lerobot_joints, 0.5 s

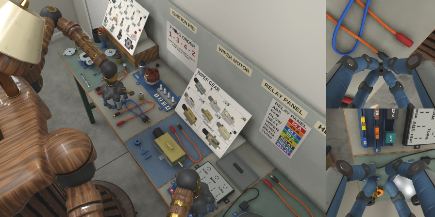R joints 104 80 -95 140 66 -90 81, 427 -513 159, 19 -15 -97, 68 -70 24, 30, tips 0 -25 179, 25 0 179, 0 25 179, -25 0 179. L joints 60 93 -112 139 -105 73 -20, 443 227 89, 0 0 -100, -19 -98 0, 18, tips 0 19 178, 18 0 178, 0 -19 178, -20 0 178. Torso joints 373. Base. Camera 76 -760 1338, 35 51 -78, 81 -58 -1
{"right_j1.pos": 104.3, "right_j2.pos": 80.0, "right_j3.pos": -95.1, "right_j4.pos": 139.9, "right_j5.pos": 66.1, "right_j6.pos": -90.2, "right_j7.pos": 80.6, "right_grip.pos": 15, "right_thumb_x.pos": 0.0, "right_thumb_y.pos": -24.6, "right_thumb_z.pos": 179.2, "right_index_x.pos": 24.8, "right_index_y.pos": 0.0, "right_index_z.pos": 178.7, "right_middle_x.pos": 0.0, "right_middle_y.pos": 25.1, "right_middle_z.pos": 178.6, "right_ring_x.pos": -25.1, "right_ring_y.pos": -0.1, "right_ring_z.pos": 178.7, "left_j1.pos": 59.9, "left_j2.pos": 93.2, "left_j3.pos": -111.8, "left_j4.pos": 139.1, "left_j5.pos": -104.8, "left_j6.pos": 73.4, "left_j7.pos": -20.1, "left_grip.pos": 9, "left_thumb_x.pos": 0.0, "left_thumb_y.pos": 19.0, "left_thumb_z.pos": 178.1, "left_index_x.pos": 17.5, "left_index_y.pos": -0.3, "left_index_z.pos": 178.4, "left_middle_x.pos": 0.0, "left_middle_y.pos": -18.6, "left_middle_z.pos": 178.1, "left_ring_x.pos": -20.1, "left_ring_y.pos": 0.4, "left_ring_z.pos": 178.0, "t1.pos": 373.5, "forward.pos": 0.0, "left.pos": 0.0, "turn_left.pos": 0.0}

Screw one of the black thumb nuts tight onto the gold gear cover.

{"right_j1.pos": 104.5, "right_j2.pos": 79.9, "right_j3.pos": -95.2, "right_j4.pos": 139.9, "right_j5.pos": 66.0, "right_j6.pos": -90.1, "right_j7.pos": 80.6, "right_grip.pos": 15, "right_thumb_x.pos": 0.0, "right_thumb_y.pos": -24.4, "right_thumb_z.pos": 179.1, "right_index_x.pos": 24.1, "right_index_y.pos": 0.4, "right_index_z.pos": 178.8, "right_middle_x.pos": -0.5, "right_middle_y.pos": 25.1, "right_middle_z.pos": 178.4, "right_ring_x.pos": -25.8, "right_ring_y.pos": -0.2, "right_ring_z.pos": 179.0, "left_j1.pos": 50.2, "left_j2.pos": 87.4, "left_j3.pos": -103.4, "left_j4.pos": 138.6, "left_j5.pos": -105.6, "left_j6.pos": 81.8, "left_j7.pos": 33.6, "left_grip.pos": 2, "left_thumb_x.pos": 0.0, "left_thumb_y.pos": 10.9, "left_thumb_z.pos": 173.7, "left_index_x.pos": 3.9, "left_index_y.pos": -0.3, "left_index_z.pos": 170.7, "left_middle_x.pos": 0.1, "left_middle_y.pos": -5.7, "left_middle_z.pos": 171.2, "left_ring_x.pos": -7.5, "left_ring_y.pos": 0.2, "left_ring_z.pos": 171.1, "t1.pos": 374.6, "forward.pos": 0.0, "left.pos": -0.1, "turn_left.pos": 0.0}
